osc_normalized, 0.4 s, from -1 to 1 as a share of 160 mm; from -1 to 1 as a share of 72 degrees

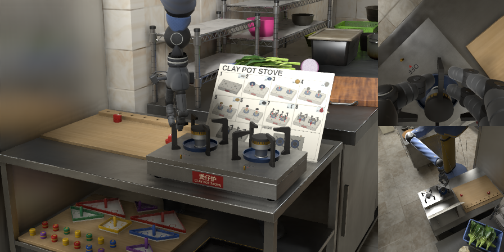R 386 -805 941, 6 2 -100, 96 28 7, 19, tips 0 -21 177, 15 20 179, -15 20 178. Base. Camera -1323 -909 1450, 96 4 -29, 4 -100 -2

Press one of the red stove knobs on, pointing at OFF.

[0.201, 0.036, 0.197, -0.009, -0.001, 0.110, 0.63, 0.000, -0.024, 0.000, 0.000, 0.024, -0.006, 0.000, 0.024, 0.000, 0.000, 0.000, 0.001]
